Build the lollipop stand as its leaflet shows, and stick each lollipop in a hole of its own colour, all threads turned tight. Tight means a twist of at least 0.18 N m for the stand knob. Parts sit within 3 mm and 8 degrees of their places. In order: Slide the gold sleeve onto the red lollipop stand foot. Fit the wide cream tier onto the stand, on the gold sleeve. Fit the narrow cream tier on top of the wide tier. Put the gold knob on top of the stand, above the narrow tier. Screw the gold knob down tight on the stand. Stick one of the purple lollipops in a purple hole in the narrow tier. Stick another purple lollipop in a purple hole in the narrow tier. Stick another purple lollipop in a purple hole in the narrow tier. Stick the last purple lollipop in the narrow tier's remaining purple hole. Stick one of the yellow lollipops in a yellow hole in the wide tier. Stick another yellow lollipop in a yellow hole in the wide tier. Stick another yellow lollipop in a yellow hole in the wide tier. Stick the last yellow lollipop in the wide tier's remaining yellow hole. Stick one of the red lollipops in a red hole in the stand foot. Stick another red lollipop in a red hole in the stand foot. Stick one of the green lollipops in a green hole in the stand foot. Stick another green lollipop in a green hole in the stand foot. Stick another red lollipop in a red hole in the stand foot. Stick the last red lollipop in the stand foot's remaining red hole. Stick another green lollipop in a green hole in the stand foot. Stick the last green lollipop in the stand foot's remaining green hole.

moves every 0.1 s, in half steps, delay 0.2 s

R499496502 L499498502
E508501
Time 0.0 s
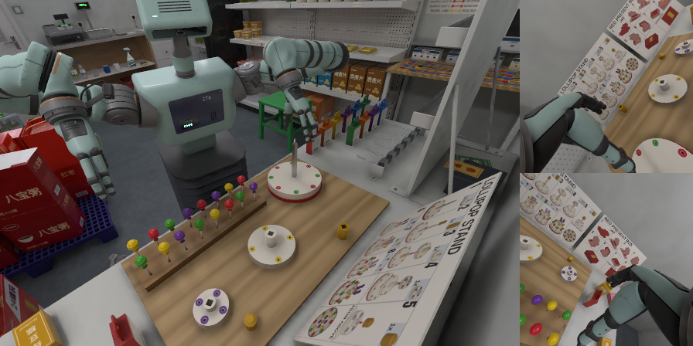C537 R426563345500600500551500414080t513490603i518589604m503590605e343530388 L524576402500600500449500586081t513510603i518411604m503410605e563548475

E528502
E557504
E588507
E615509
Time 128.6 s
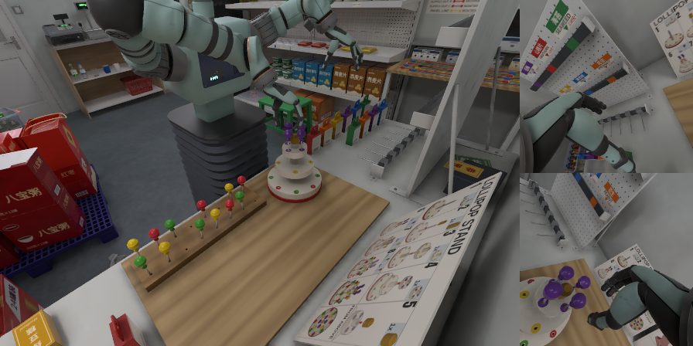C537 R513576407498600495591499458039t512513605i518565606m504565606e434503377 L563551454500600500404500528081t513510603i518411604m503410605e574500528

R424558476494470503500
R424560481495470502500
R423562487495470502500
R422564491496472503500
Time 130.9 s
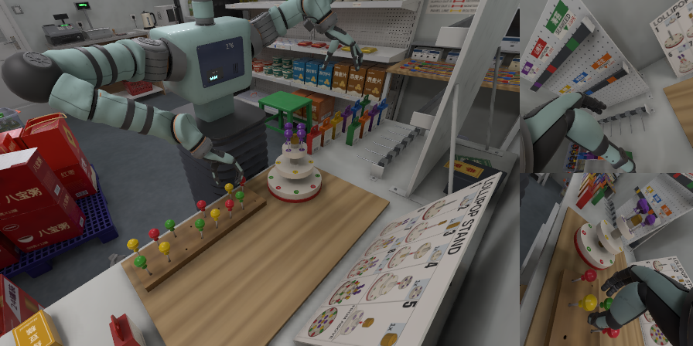C537 R472611397501599484600500509039t512513605i518565606m504565606e395523375 L563551454500600500404500528081t513510603i518411604m503410605e574500528

R499522506501500498500i500495500m500494500
R497522505t500505500i500494500m500494500
R498516504t500505500i500494500m500494500
Rt500505500i500494500m500494500
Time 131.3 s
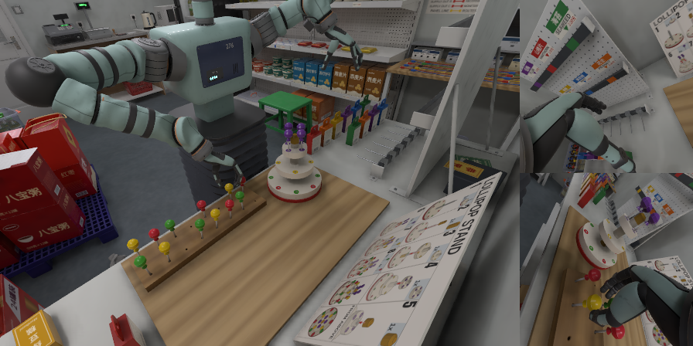C537 R472615398502599485600500509028t512519605i518560606m504559606e396527374 L563551454500600500404500528081t513510603i518411604m503410605e574500528

Rt500505500i500494500m500494500
Rt500503499i500498499m500499499
R499498502t501507498i499496499m500498499
Rt501512497i499494498m500498498
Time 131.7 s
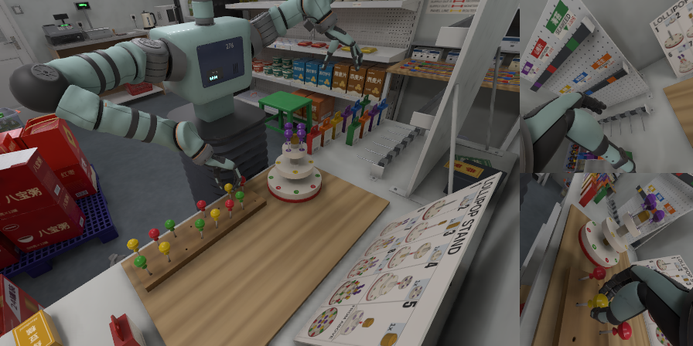C537 R472617398502599485600499509021t512521605i518555606m503554606e396528374 L563551454500600500404500528081t513510603i518411604m503410605e574500528

R500498504496500500500t501513497i499493498m500496499
R499496511488500500500i500492498m500495498
R499486511488500500500t501512497
R499468506494500499500
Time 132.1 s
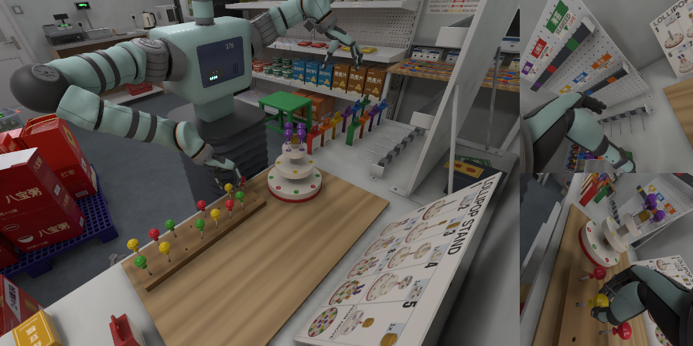C537 R471617399502598481600500509019t513522605i517555606m503554606e397529374 L563551454500600500404500528081t513510603i518411604m503410605e574500528

R505458503498502499500e513458501 Le501502498
R517458502500508500500e566420493
R535454494500516500500e590412495
R560446487499524502500e581438499
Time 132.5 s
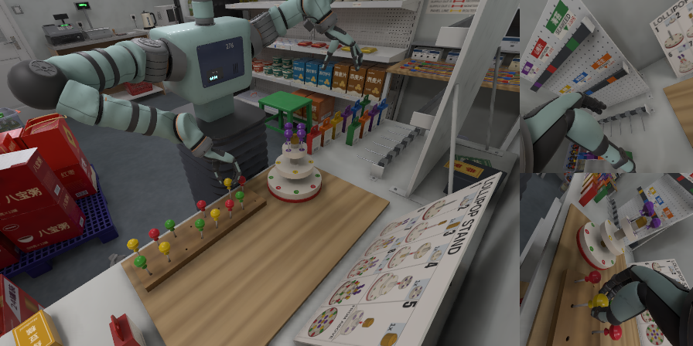C537 R472610399502598478600499508019t513522605i518555606m503554605e402520373 L563551454500600500404500528081t513510603i518411604m503410605e574500528

R573444488499532502500e577460501
R577448490500534500500e586460506
R575454493500534500500e587464512
R572458494498536499500e585470515
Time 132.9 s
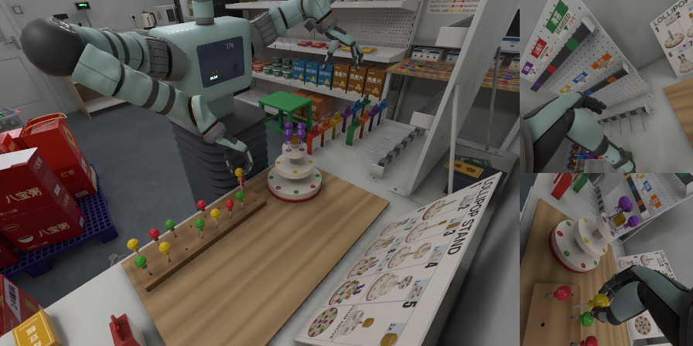C537 R486600397497598478599500488019t513522605i518555606m503554605e420508374 L563551454500600500404500528081t513510603i518411604m503410605e574500528

R569462495498536499500e585468524
R568464497500534500500e579470527
R567468498500534500500e576474533
R568468501498536499500e579474539
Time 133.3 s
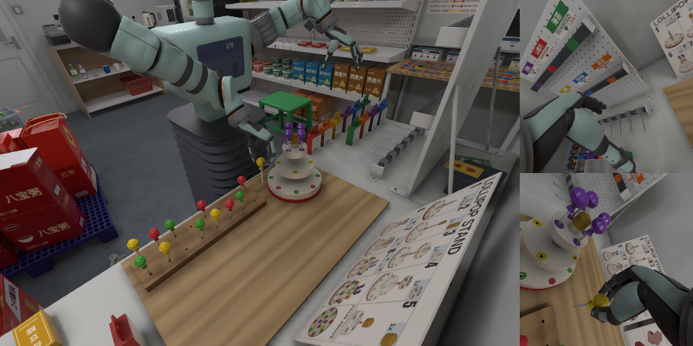C537 R502591395491598480592500461019t513522605i518555606m503554605e438501379 L563551454500600500404500528081t513510603i518411604m503410605e574500528

R569472504498536499500e578484541
R568474506500534500500
R569480511500534500500
R571484516498534499500
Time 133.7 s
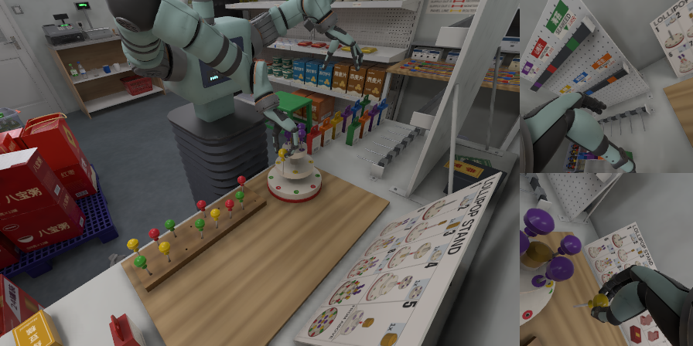C537 R518585395486598483578500437019t513522605i518555606m503554605e455497388 L563551454500600500404500528081t513510603i518411604m503410605e574500528

R571492525498534499500
R567504539500534500500
R550516558500534500500
R527530572499534497500
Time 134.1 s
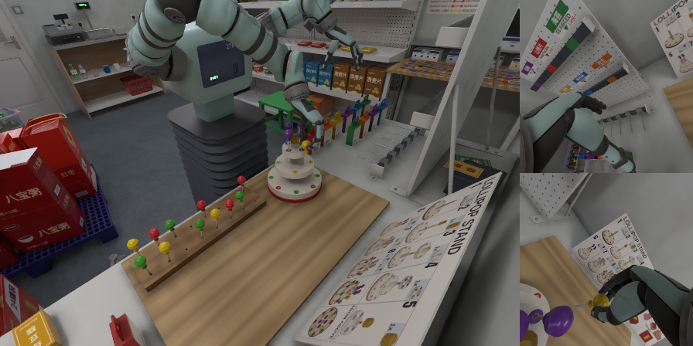C537 R536584401480597488556501417019t513522605i518555606m503554605e473499402 L563551454500600500404500528081t513510603i518411604m503410605e574500528

R506532572499528497500
R489522560498520499500
R486512538498510499500
R491504516501504498500
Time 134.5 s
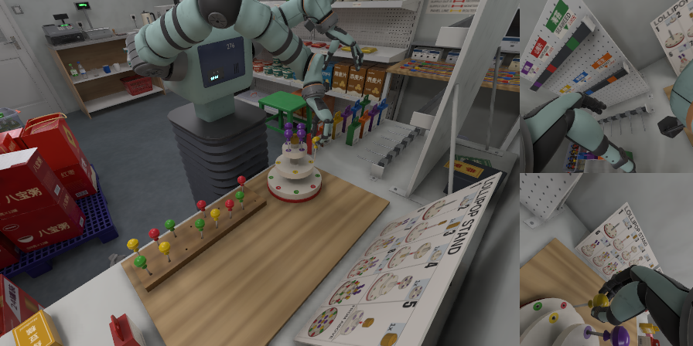C537 R539590415479597492538500407019t513522605i518555606m503554605e484503416 L563551455500600500404500528081t513510603i518411604m503410605e574500528

hold
R496498498
hold
hold
